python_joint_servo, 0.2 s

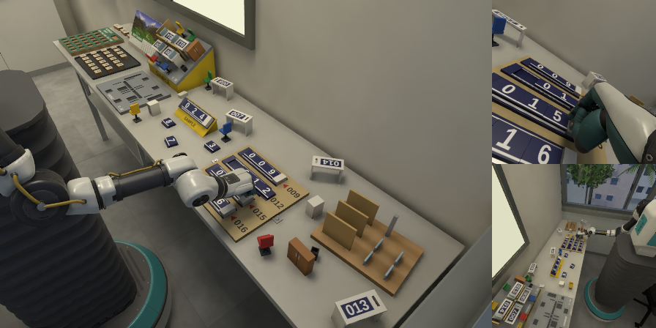R joints 4 20 77 38 -26 -15, 510 -355 42, 33 9 -94, 94 0 33, 0, tips 21 44 80, 17 50 125, 6 44 75, -10 40 66, -22 39 60. Torso joints 458. Base. Camera 132 -888 754, 44 59 -68, 80 -60 -1
arm.servo_j([0.066, 0.348, 1.346, 0.664, -0.460, -0.270])
arm.gripper.move(0.000)
arm.move_thumb(0.021, 0.044, 0.080)
arm.move_index(0.017, 0.050, 0.125)
arm.move_middle(0.006, 0.044, 0.075)
arm.move_ring(-0.010, 0.040, 0.066)
arm.move_little(-0.022, 0.039, 0.060)
torso.move(0.458)
base.move(0.000, 0.000, 0.000)

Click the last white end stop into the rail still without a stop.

arm.servo_j([0.048, 0.349, 1.404, 0.608, -0.491, -0.205])
arm.move_index(0.017, 0.047, 0.124)
arm.move_ring(-0.010, 0.040, 0.067)
arm.move_little(-0.022, 0.039, 0.059)
